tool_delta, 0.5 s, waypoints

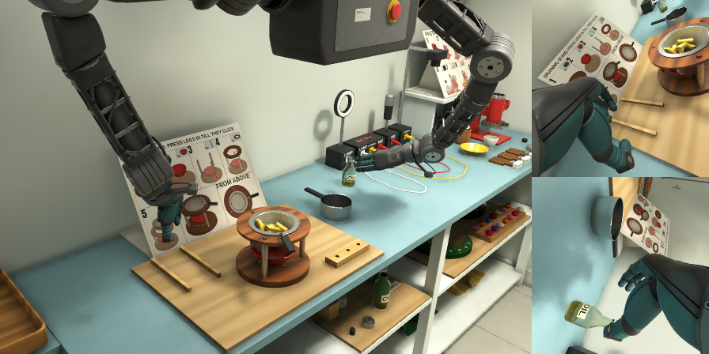R 354 645 1549, -41 46 79, -88 1 -47, 68, tips 14 5 125, 21 88 126, 4 88 125, -12 89 122. L -193 568 960, 0 100 0, -3 0 -100, 34, tips 15 -13 109, 15 -80 110, 6 -43 74, -10 -40 66. Base. Camera 1538, 1 41 91, 100 -2 0

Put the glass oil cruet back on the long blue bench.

R496500492500499500501t500500500i500500500m500500500r500500500 L500500500500500500500t500500500i500500500m500500500r500499499 B500500500
